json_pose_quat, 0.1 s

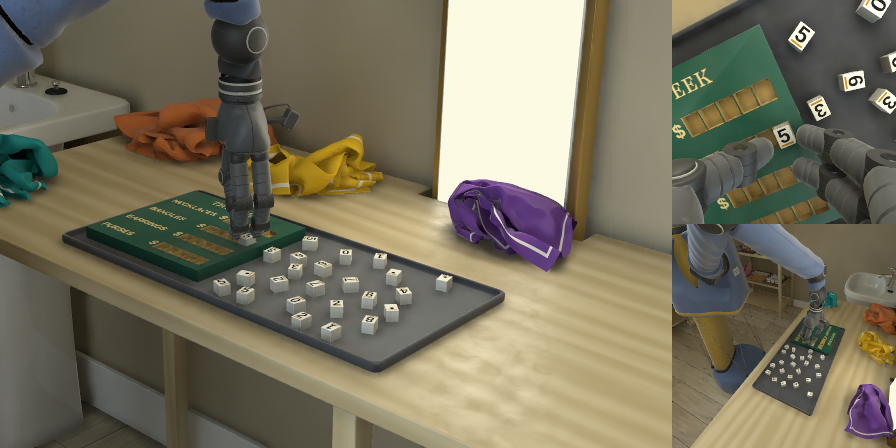R 623 -405 60, 1 0 -100, -79 -61 0, 17, tips 0 -21 177, 15 20 179, -15 19 178. Base. Camera -769 -947 629, 90 26 -36, 29 -96 2
{"arm": {"position": [0.623, -0.405, 0.060], "rotation": [0.002, -0.898, 0.439, -0.003], "gripper": 0.017, "thumb": [0.000, -0.021, 0.177], "index": [0.015, 0.020, 0.179], "middle": [-0.015, 0.019, 0.178]}, "base": [0.000, 0.000, 0.000]}

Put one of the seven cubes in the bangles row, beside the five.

{"arm": {"position": [0.614, -0.417, 0.067], "rotation": [0.001, -0.878, 0.478, -0.002], "gripper": 0.018, "index": [0.015, 0.019, 0.178], "middle": [-0.015, 0.018, 0.177]}}
